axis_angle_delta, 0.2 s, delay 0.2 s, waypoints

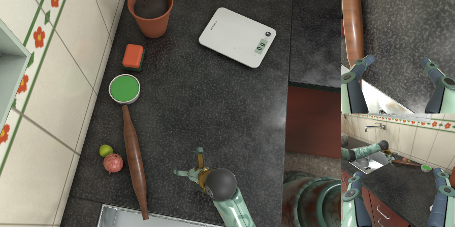R 331 -68 1179, 18 98 -7, 97 -16 17, 83, tips 0 -50 96, 0 49 97. L 406 405 932, 50 12 -86, -40 -85 -35, 58, tips 0 34 96, 0 -34 97. Camera 296 502 1733, 31 -17 -93, -57 -82 -4

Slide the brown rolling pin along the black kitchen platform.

right position: 0.0 0.0 0.0; rotation: 0.52 -0.85 0.09 0.1
left position: 3.2 8.1 -0.2; rotation: 0.08 -0.02 1.00 3.1; gripper: 5.8; thumb: 0.0 0.0 0.0; index: 0.0 0.0 0.0
